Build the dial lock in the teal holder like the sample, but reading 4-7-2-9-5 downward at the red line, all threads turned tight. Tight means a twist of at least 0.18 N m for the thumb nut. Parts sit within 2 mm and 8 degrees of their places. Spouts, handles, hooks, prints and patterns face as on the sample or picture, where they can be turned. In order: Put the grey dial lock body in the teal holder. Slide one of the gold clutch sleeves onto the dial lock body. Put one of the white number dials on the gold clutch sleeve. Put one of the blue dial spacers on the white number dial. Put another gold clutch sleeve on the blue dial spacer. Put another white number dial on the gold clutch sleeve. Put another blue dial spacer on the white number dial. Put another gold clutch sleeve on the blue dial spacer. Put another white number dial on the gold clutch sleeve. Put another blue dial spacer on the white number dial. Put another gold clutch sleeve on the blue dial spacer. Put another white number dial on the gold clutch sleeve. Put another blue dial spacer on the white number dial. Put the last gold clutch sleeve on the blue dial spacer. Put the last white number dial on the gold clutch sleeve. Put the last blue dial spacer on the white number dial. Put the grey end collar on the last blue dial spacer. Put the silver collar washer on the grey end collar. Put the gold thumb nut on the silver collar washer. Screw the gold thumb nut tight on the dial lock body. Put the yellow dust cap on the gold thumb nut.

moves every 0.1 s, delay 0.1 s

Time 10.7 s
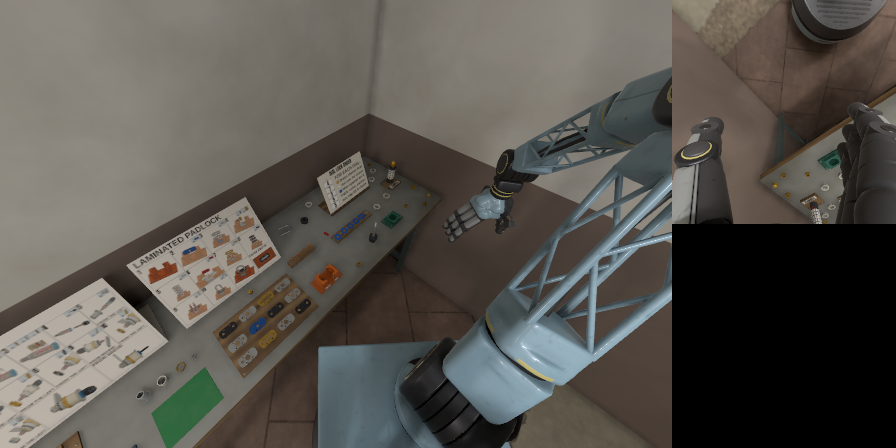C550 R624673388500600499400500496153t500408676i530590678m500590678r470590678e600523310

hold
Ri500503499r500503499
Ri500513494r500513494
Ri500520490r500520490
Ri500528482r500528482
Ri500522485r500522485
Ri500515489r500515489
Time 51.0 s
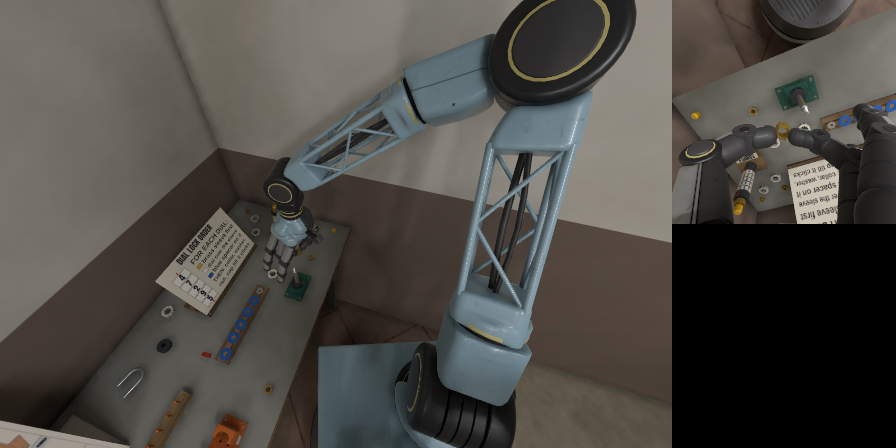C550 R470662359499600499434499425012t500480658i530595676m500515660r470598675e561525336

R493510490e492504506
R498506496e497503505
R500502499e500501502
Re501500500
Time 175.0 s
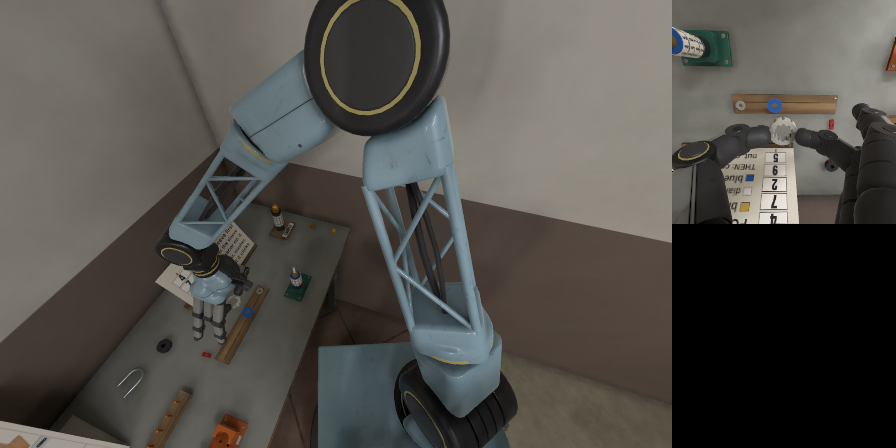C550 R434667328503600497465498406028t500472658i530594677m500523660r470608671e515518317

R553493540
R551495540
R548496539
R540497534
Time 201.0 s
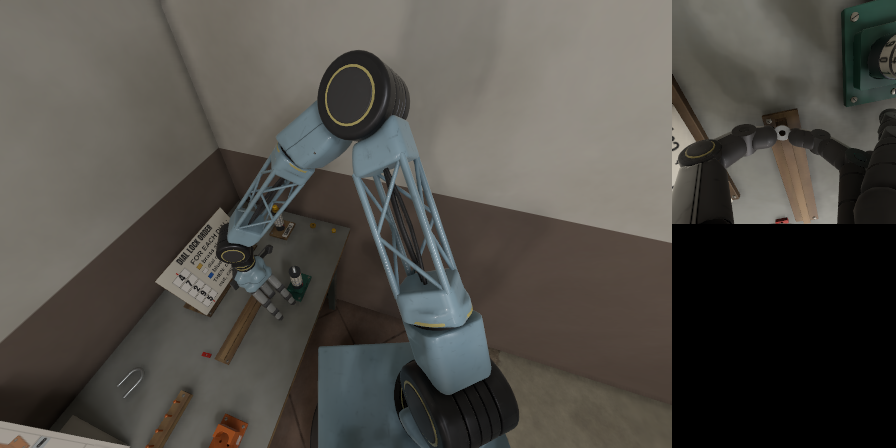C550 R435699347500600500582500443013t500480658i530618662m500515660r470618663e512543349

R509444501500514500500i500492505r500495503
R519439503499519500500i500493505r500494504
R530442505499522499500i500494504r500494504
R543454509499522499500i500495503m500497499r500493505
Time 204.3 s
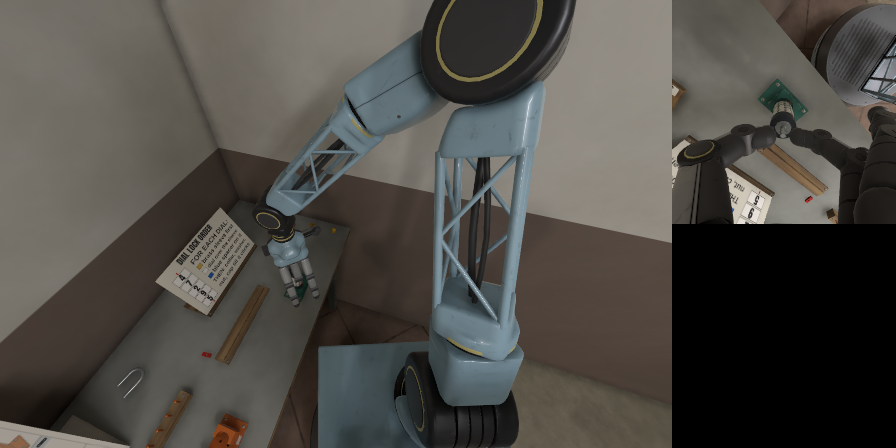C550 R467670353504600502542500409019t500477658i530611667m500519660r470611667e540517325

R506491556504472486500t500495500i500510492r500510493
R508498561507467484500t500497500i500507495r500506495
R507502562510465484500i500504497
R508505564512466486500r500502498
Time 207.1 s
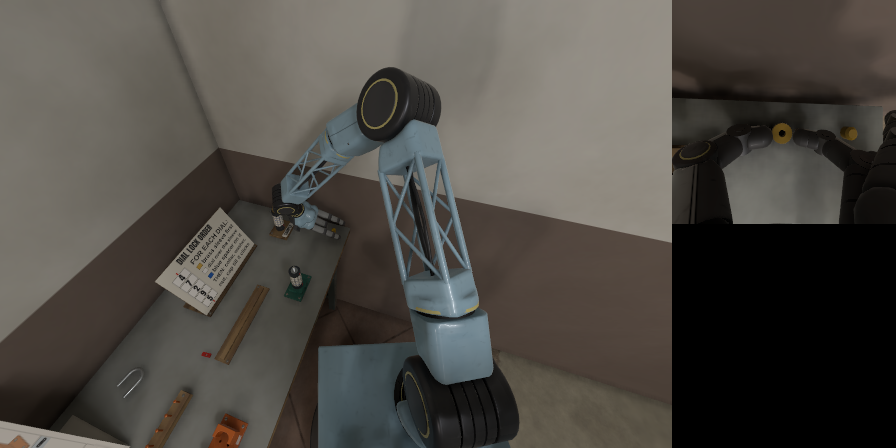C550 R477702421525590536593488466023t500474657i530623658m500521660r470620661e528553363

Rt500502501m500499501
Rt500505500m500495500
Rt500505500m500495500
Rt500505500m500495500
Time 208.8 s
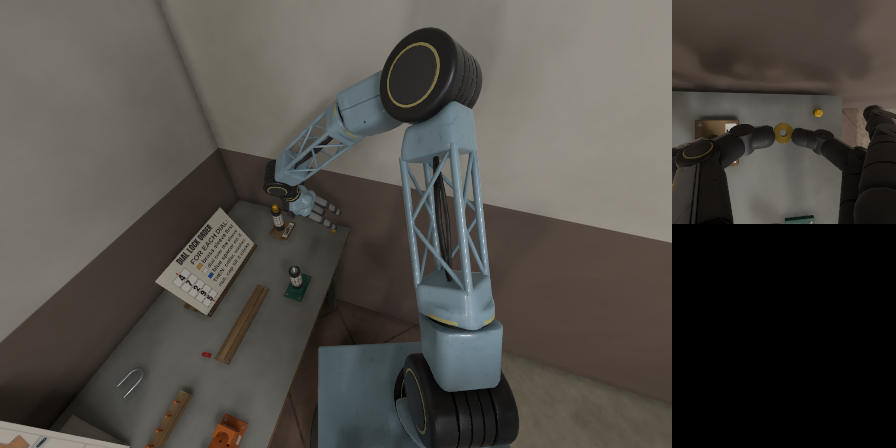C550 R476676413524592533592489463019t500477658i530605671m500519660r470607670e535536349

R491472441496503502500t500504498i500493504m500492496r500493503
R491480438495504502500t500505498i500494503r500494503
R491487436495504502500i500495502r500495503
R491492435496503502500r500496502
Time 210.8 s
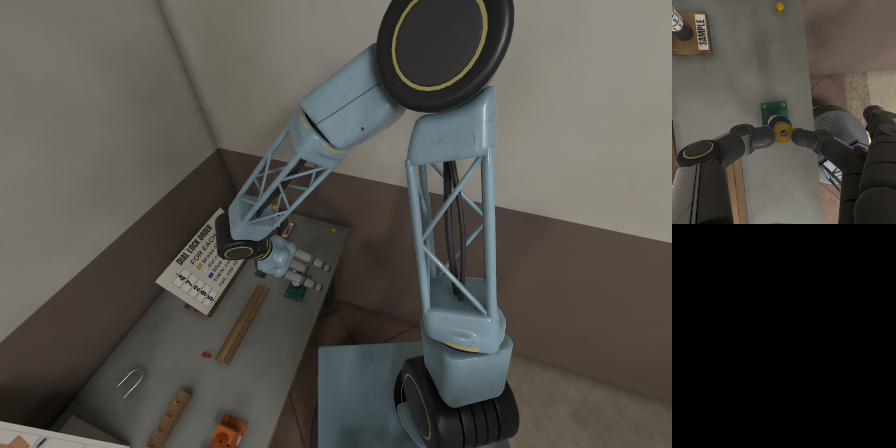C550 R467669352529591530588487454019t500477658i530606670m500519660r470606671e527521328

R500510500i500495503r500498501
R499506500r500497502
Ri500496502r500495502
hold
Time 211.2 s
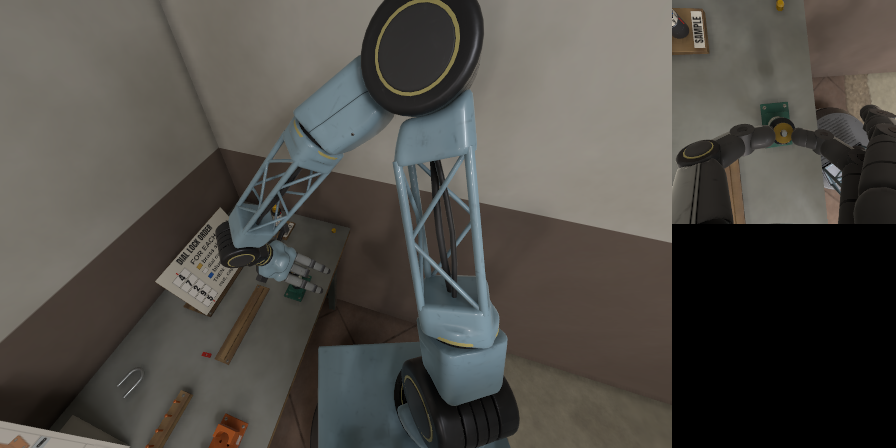C550 R467673352529590531588487454019t500478658i530602673m500519660r470605672e524524331

Rt500502499i500501500m500495498r500499500
Ri500504498r500503498
Ri500505497r500505498
R500500500500504499500i500504497r500505498
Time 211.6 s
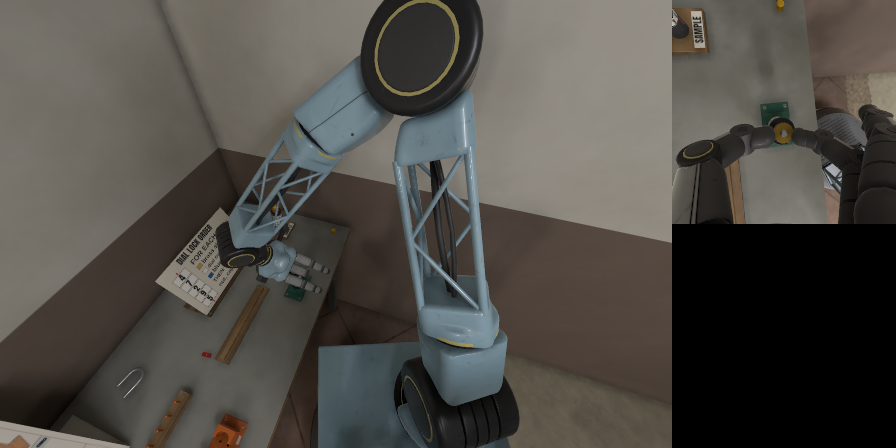C550 R467673352529591531588488454019t500477658i530602673m500519660r470601673e524524331

R500500500500511500500
R500500501500520500500
R500500501500527500500i500502500r500500499
R499500501500531500500t500503499i500499501m500494497
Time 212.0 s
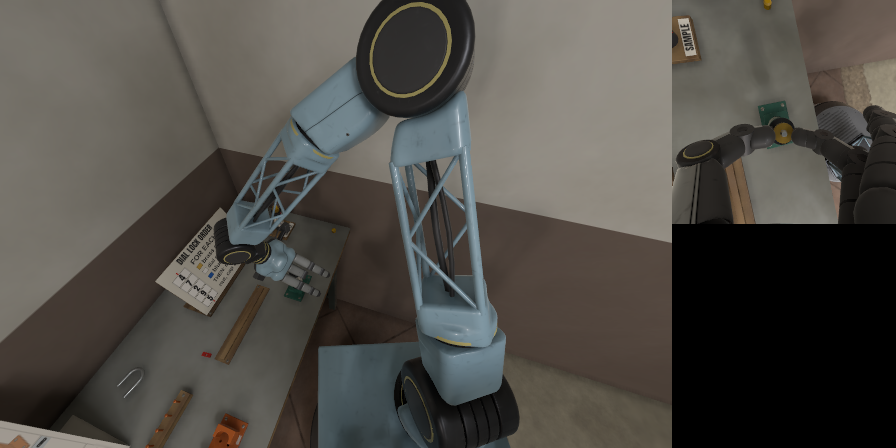C550 R467673352533590526580488441019t500478658i530606670m500519661r470607671e522525333

R499500501500532500500i500496503r500498501
R499500501500533500500t500504499i500495503m500493496r500494504
R500501502500533500500i500494503m500492496r500493504
R500501501500533500500t500504498m500491495r500493504
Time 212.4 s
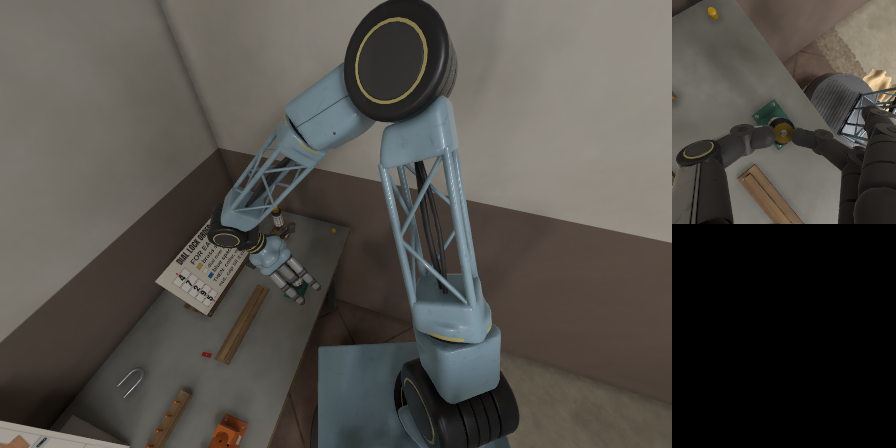C550 R467673352542590509545488412018t500478658i530604672m500519661r470605671e520529336

R500500501499532500500i500496502
R500500502499532500500i500495502r500496502
R500501502500533500500
R501500501500532500500
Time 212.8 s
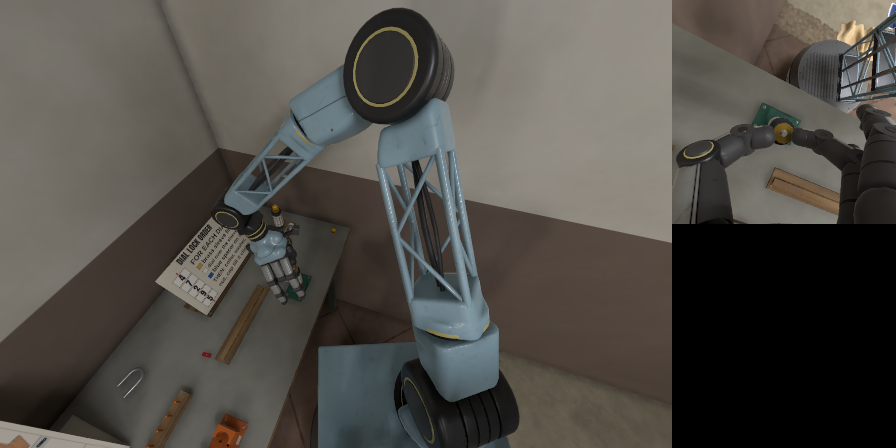C550 R467673352541591489500488401018t500478658i530598675m500519661r470598675e520531340

R501500501500530500500
R501500501499523500500
R500500500499516500500
R500500500500508500500
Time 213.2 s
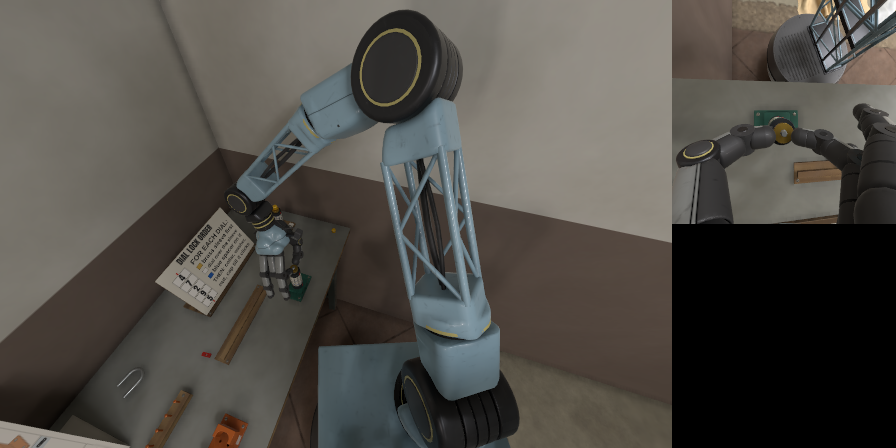C550 R467673352533590473460488409018t500478658i530595676m500519660r470596676e523531341

hold
hold
Rt500503499m500493497r500499500
R500499500500498501500t500501500m500498499
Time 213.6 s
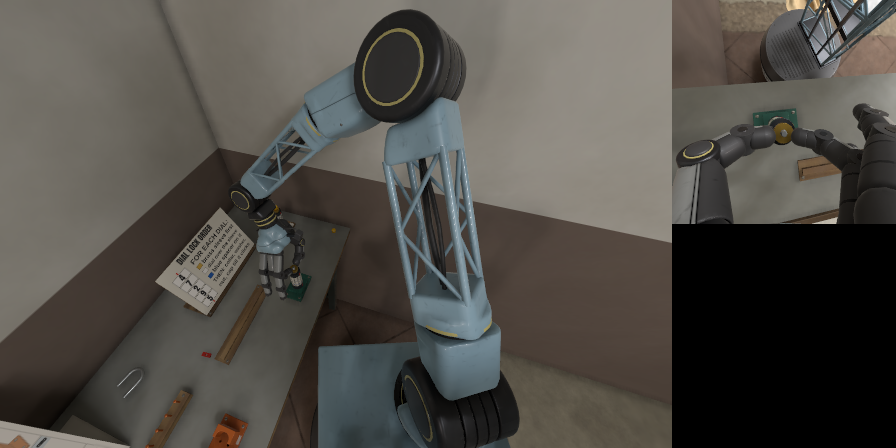C550 R467673352531590471453488412018t500478658i530595676m500519660r470596676e524531341

R500500499503491505500t500499500m500501500r500501500
R501500498507482509500r500501500
R502500497508468513500t500498500m500501500
R502500498506456514500m500502500
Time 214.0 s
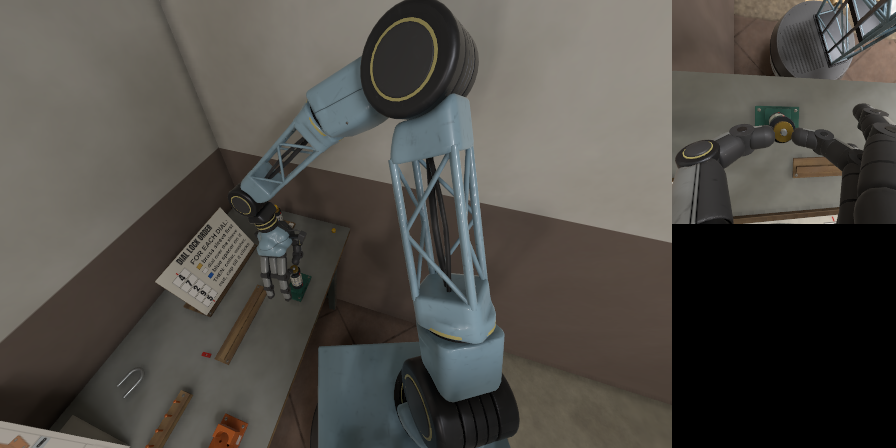C550 R467673352528594482471491405019t500477658i530595676m500519660r470596676e525528338

R501499499504449515500t500496500m500504500
R502499499502451516500m500504500e534489491
R502499499500461516500t500498500i500508496m500504500r500508496
R502499501498473515500i500516491m500502500r500516491
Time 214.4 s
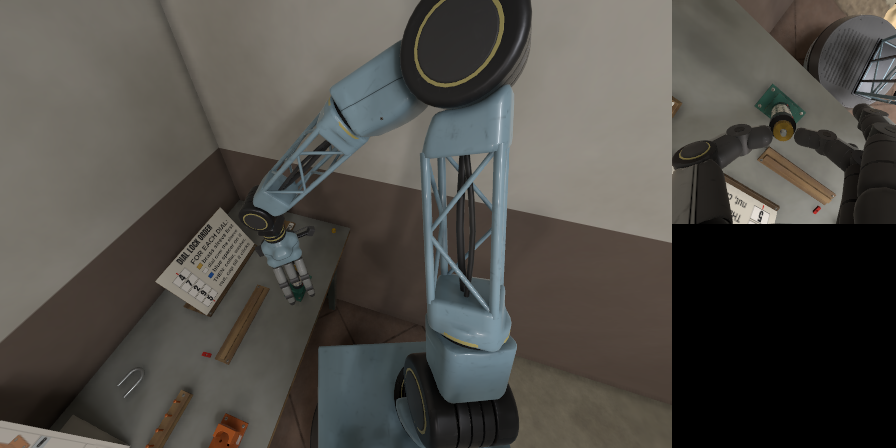C550 R467673352512599501540496408026t500474658i530595676m500523660r470596676e535522332

R501499501498486509500i500517491r500517490
R501500500i500516490r500515490
Ri500514490r500512491
Ri500511491r500511491
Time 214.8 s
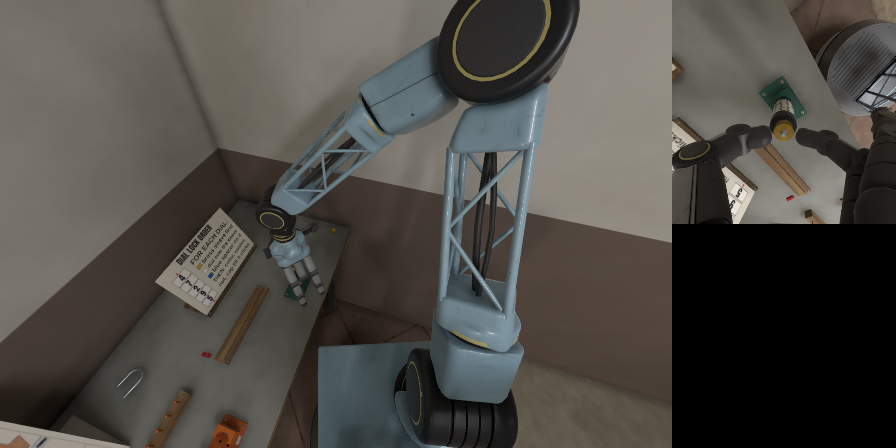C550 R467673352501600500556500417028t500474658i530614665m500524661r470615665e545521332

Rt500502500i500508493m500498499r500508493
Rt500505500m500494499
hold
Rt500504500i500501499m500495500
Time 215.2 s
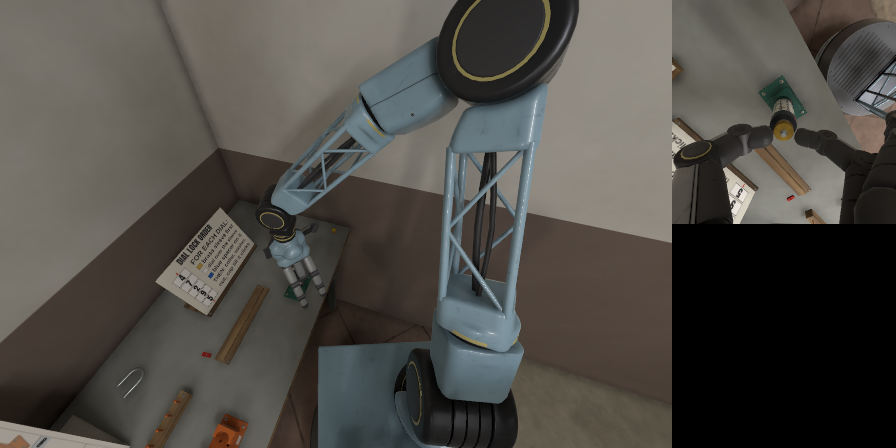C550 R467673352501600500556500417022t500476658i530624657m500521660r470624657e545522332

Rt500503500m500496500
Rt500498500m500499500
Rt500500499i500499502m500497498r500498502
Rt500502498i500495504m500494497r500493506
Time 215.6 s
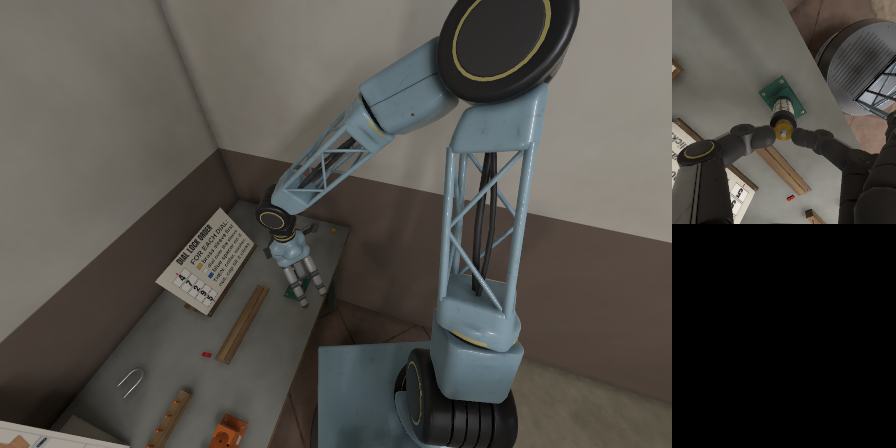C550 R467673352501600500556500417018t500478658i530624657m500519660r470624657e545522332

R500500500500502500500t500503498i500493506m500493497
R500500500500510500500i500492506r500492506
R500500500500522500500t500505498i500492506m500492497r500492506
R500500500500536500500i500492506r500492506
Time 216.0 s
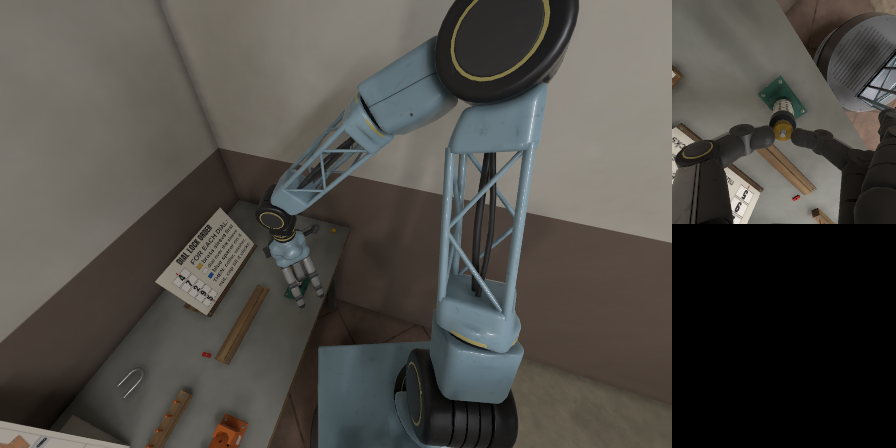C550 R467673352501600500547500412018t500477657i530617663m500518660r470617664e544521331

R500500500500546500500i500492505r500492505
R500500500500551500500i500492505r500492505
R500500500500552500500i500492505r500492505
R500500500500552500500i500492505r500492505
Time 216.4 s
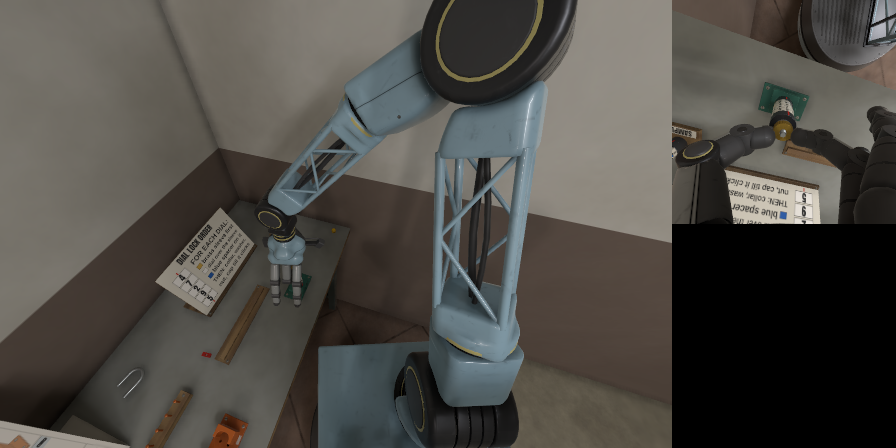C550 R467673352501600500483500401018t500477658i530608669m500518660r470607670e538517325

R500500500500553500500i500492505r500492505
R500500500500552500500i500491504m500492496r500494503
R501500500500551500500
R501500500500550500500i500495502
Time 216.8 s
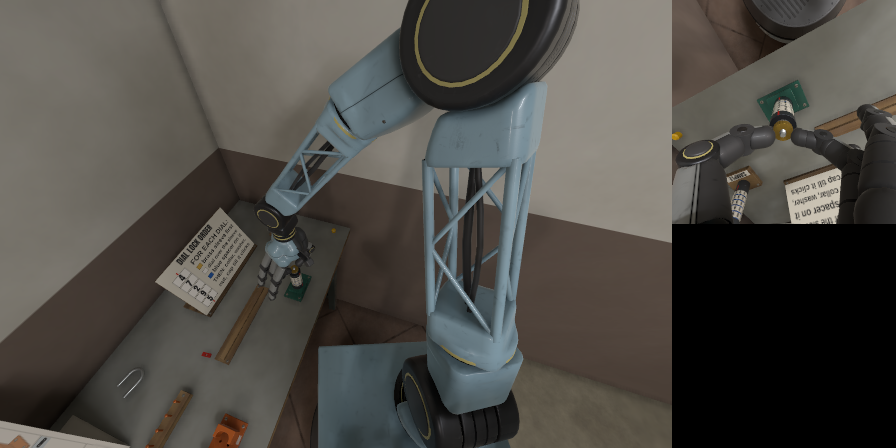C550 R467673352500600499420500439018t500477658i530598675m500518660r470598675e532515318

R500500500500550499500r500498501
R500500500500550499500
R500500500500550500500
R501500500500550500500
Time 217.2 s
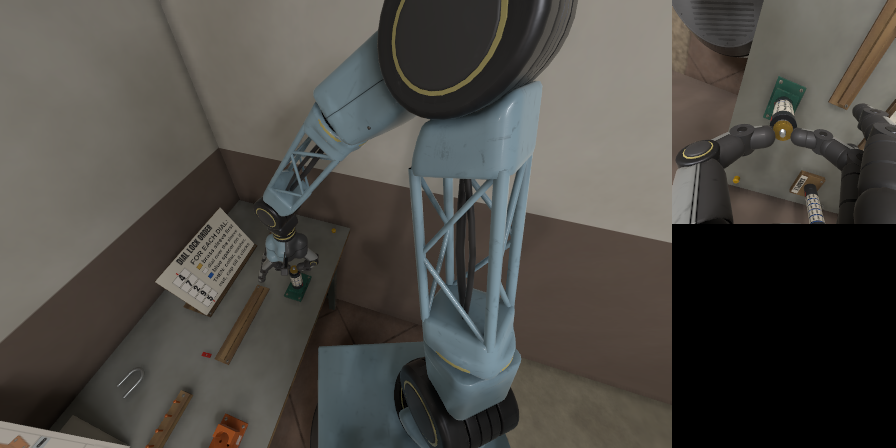C550 R467673352501600499400501508018t500477658i530595676m500518660r470596676e526513312

R500500500500550500500
R500500500500550499500
R500500499500550499500
R500500499501550500500
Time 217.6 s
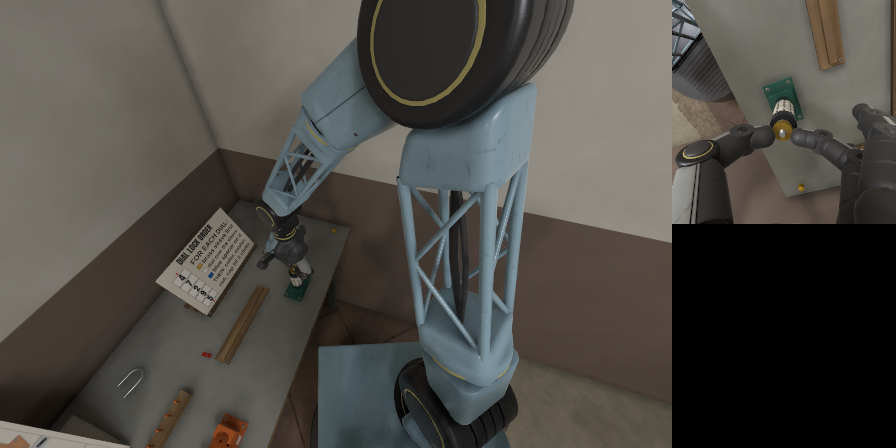C550 R467673352501600499430501572018t500477658i530595676m500518660r470596676e522512308

R500500500501550500500
R500500500500549500500
R500501500500548500500
R500500500500548500500
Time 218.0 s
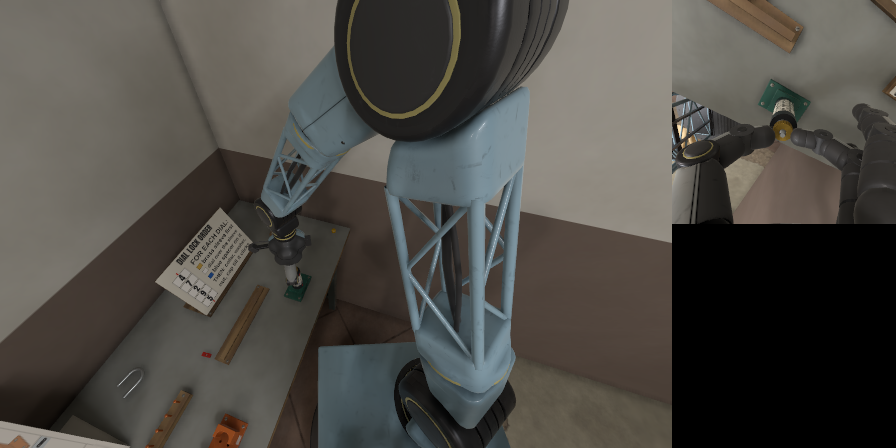C550 R467673352500600499495501600018t500477658i530595676m500518660r470596676e517512303

R500500499500548500500
R500501500500548499500
R500500500500548499500
R500500500500548500500
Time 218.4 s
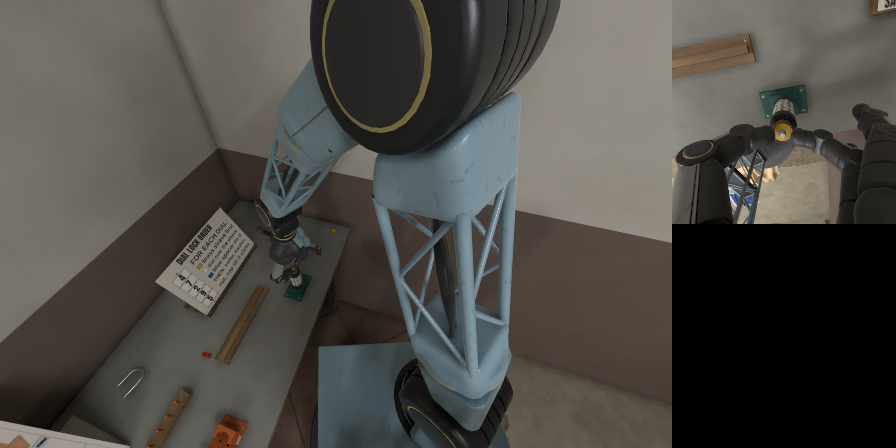C550 R467673352501600499560500580018t500477658i530595676m500518660r470596676e513512300

R500501500500548500500
R500500499500549500500
R499500500500550499500
R500500500500550499500
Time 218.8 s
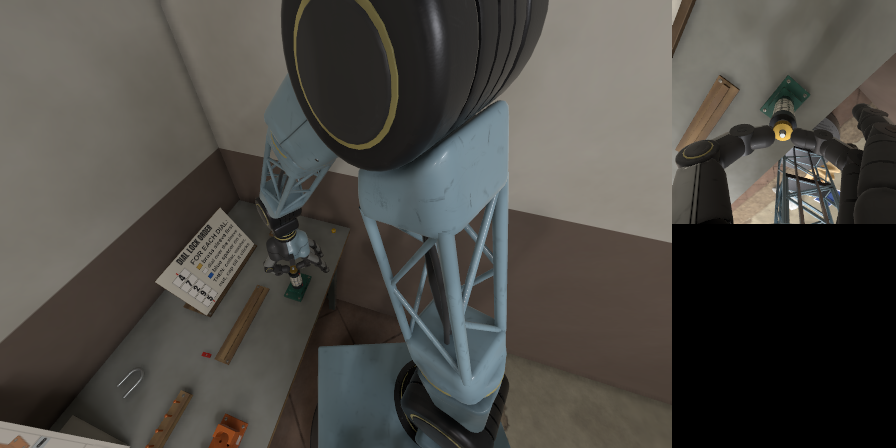C550 R467673352500600499598500522018t500477658i530595676m500518660r470596676e509512296

R500501500500550500500
R500500500501550500500
R500500500500549500500
R499500500500542500500
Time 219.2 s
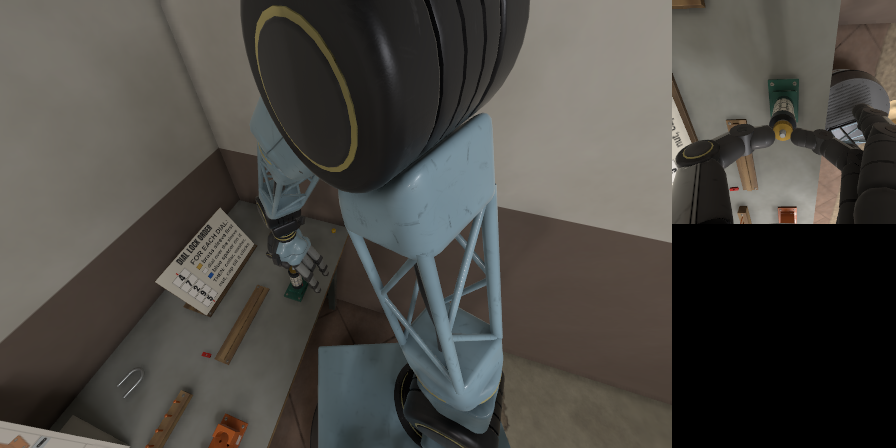C550 R467673352500600500588500452018t500477658i530595676m500518660r470596676e505512292

R500500500500532499500e486503488
R500500500500519499500
hold
hold
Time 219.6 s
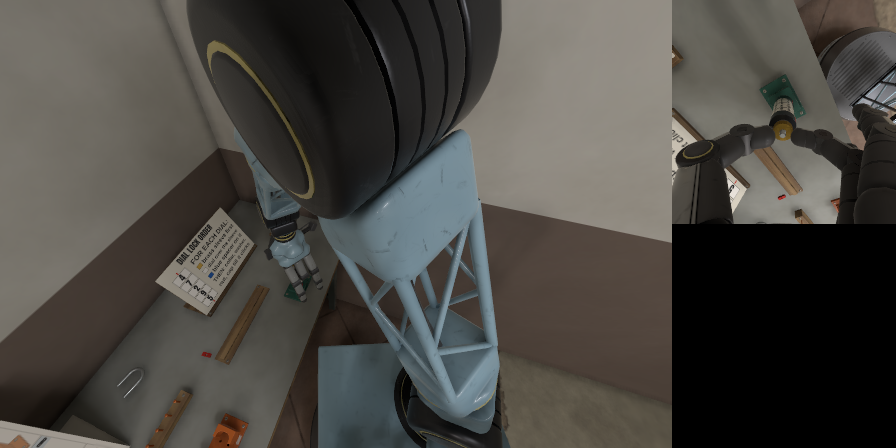C550 R467673352501600499562499422018t500477658i530595676m500518660r470596676e500513288

hold
Rt500504498m500493497r500499500e497501496
R501499500500498500500t500502499m500497499
R500500500500488500500t500499500m500501500r500501500e496501496
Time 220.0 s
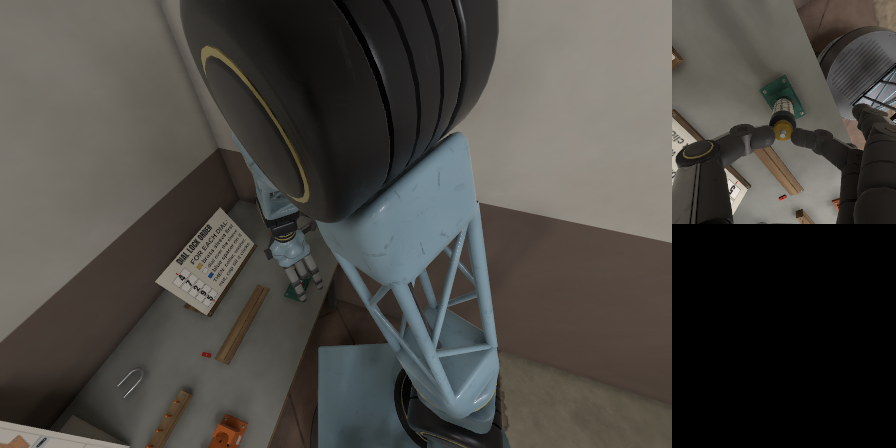C550 R467673352501600499562499422018t500477658i530595676m500518660r470595676e499513287

R500500500500477500500r500501500
R500501499500464500500t500498500
R501500500500455501500m500501500
R501500500500450501500t500497500m500503500
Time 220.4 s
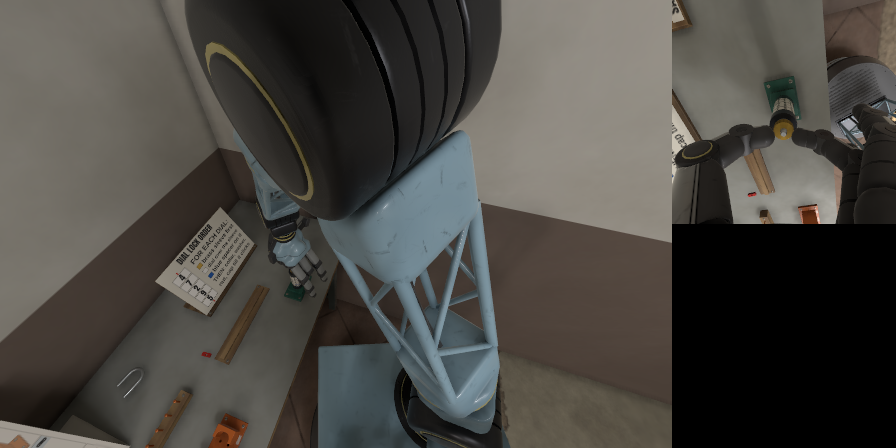C550 R467673352501600500587499451020t500476658i530595676m500519660r470596676e500513288

R500500500500449500500t500497500m500505500
R500500500500450500500i500505498r500505497
R500500500500450500500i500517491r500515491
R500500500500450501500i500520489m500501500r500517490
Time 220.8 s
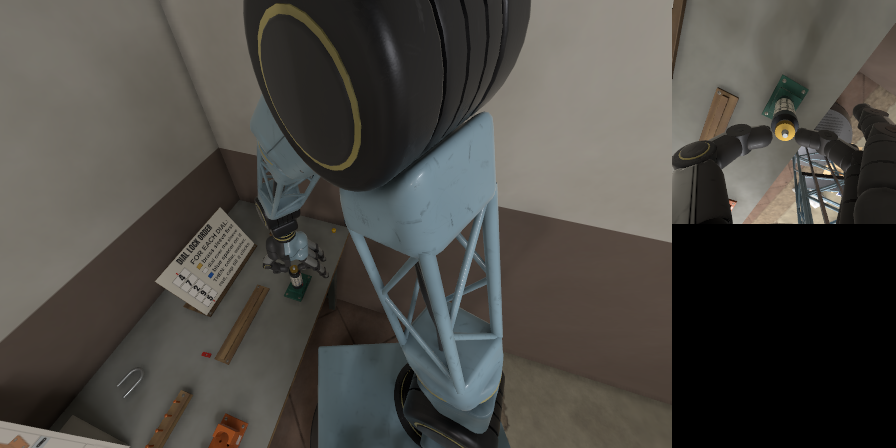C550 R467673352501600500598499522027t500474658i530597675m500524660r470598675e505512292

R500500499500450500500i500519488r500516490
R500499499500451500500i500515489r500515489
R500500499500452500500i500510492r500511491
R501500500499452500500i500507494r500508493
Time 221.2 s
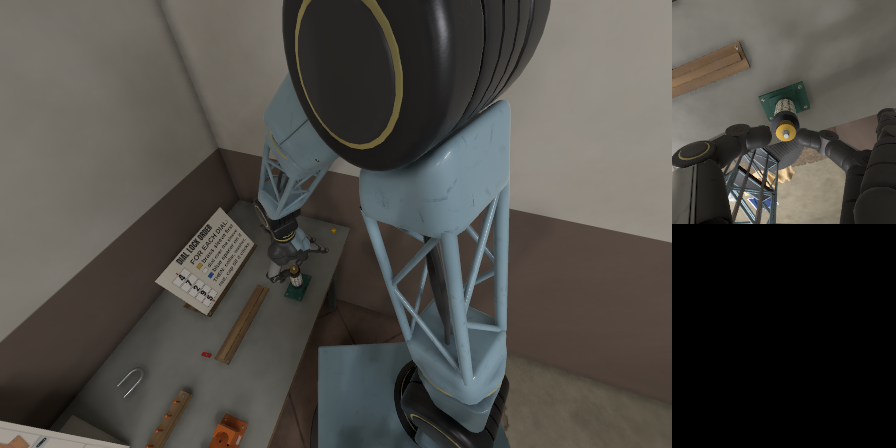C550 R467673352501600500559499581028t500473658i530620661m500524660r470618662e510512296

R501500500499452500500t500501500
R500500500500452500500
R500500500500452501500r500501499
R500500500500452500500
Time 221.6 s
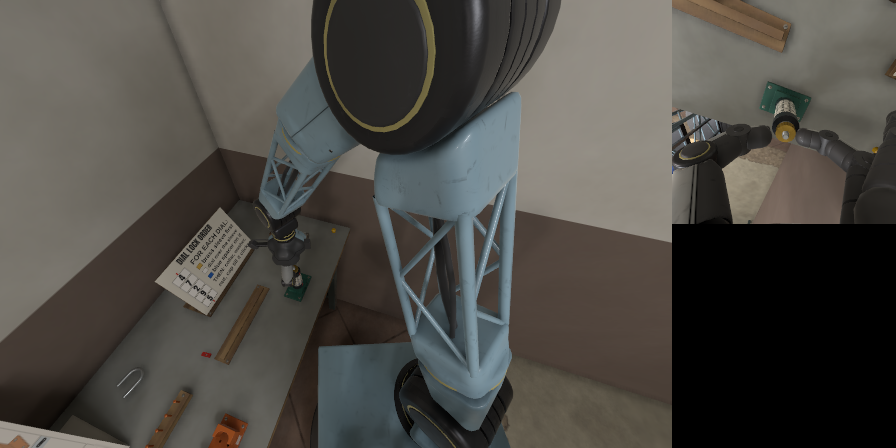C550 R467673352501600500493500600027t500474658i530624657m500524660r470624657e514512300

R501500501500452500500
R500500500499452500500
R501500500499452500500
R501500500500452500500
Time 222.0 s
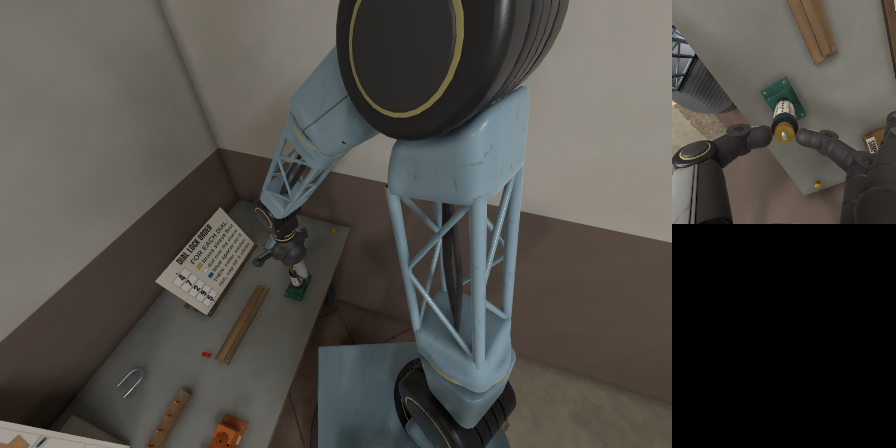C550 R467673352501600500431501572027t500474658i530624657m500524660r470624657e518512304

R500500500500452500500
R500500500500451500500
R500500500499451500500
R500499500500450501500
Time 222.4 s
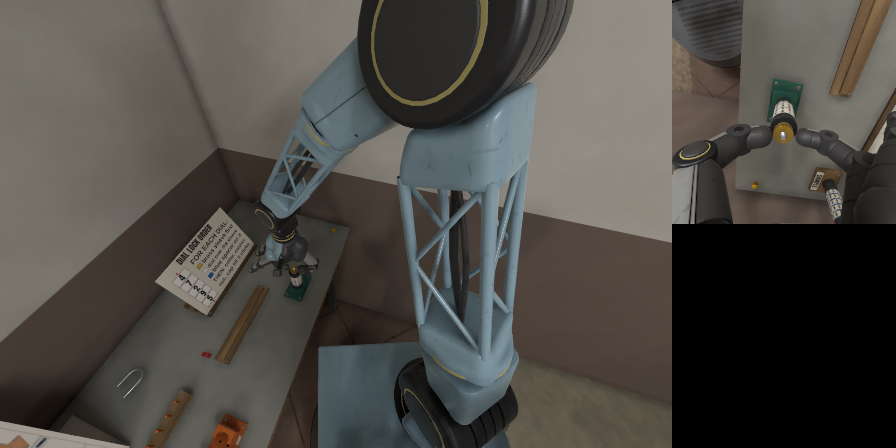C550 R467673352501600500401501510027t500474658i530624657m500524660r470624657e522512308

R500499500500450501500
R501500500500450500500
R501501500500450500500
R500501500500450500500
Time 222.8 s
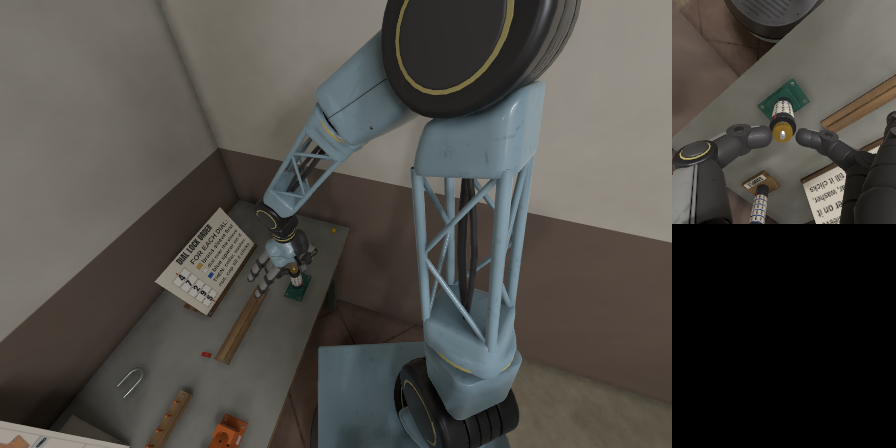C550 R467673352501600500419501441027t500474658i530624657m500524660r470624657e527513312

R500500500499450500500
R500499500499450500500
R500500501500450500500e512504513
R500500500500449500500
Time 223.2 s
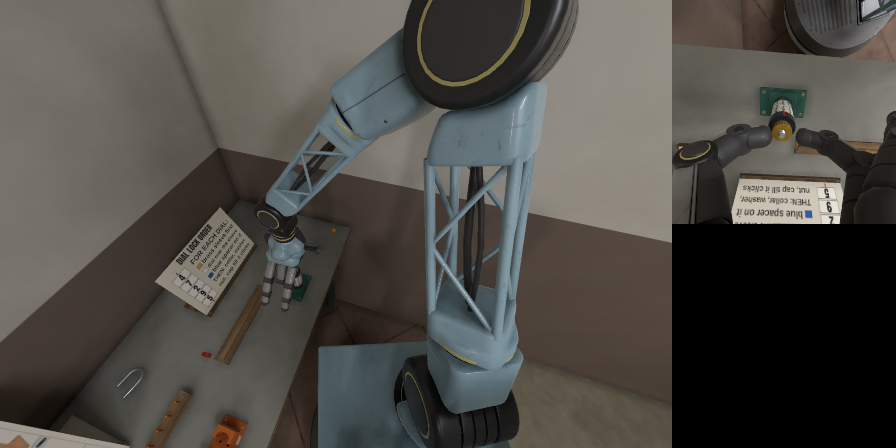C550 R467673352501600499478500402027t500474658i530624657m500524660r470624657e533515318

R500500499500452500500
R501500500500461500500
R501500500500474501500
R500500500500488500500
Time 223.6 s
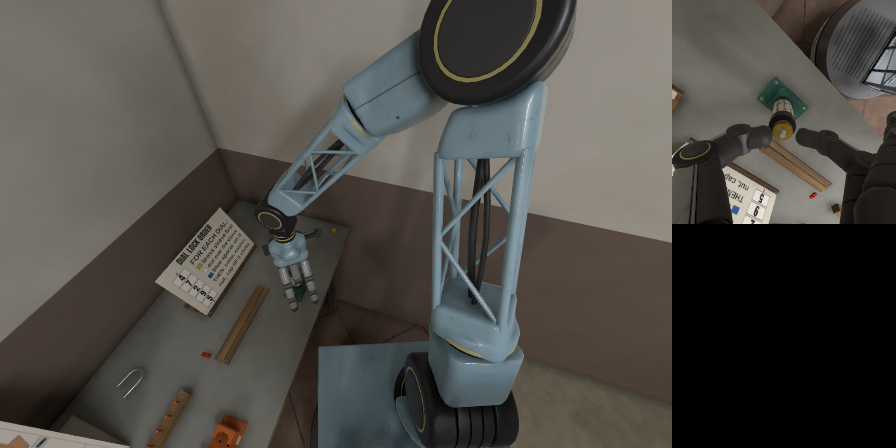C550 R467673352501600500540500408027t500474658i530624657m500524660r470624657e538517324

R500500500500497500500
hold
R500500500
Rt500503500m500497500
